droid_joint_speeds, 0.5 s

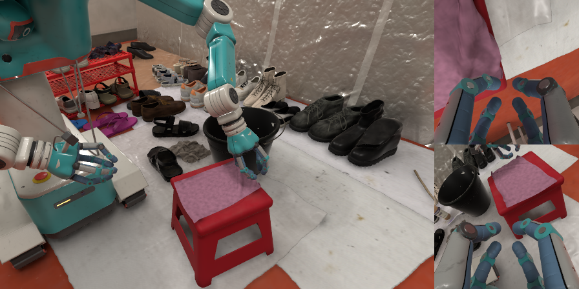R joints 30 13 -42 107 33 -47 137, 395 78 337, 26 81 -52, 13 -57 -81, 25, tips 0 -19 123, 19 0 123, 0 19 124, -19 0 123. L joints 55 62 -59 91 29 -52 -12, 588 389 267, 47 15 -87, -29 96 1, 24, tips 0 19 123, 19 0 123, 0 -19 123, -19 0 123. Torso joints 23. Camera 942 -55 740, -63 54 -56, 66 75 -2

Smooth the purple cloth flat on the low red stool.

[0.00, 0.00, 0.00, 0.00, 0.00, 0.00, 0.00, 0.81, 0.000, 0.000, 0.000, 0.000, 0.000, 0.000, 0.000, 0.000, 0.000, 0.000, 0.000, 0.000, 0.05, -0.12, -0.02, -0.21, 0.02, 0.07, -0.07, 0.80, 0.000, 0.000, 0.000, 0.000, 0.000, 0.000, 0.000, 0.000, 0.000, 0.000, 0.000, 0.000, 0.000]
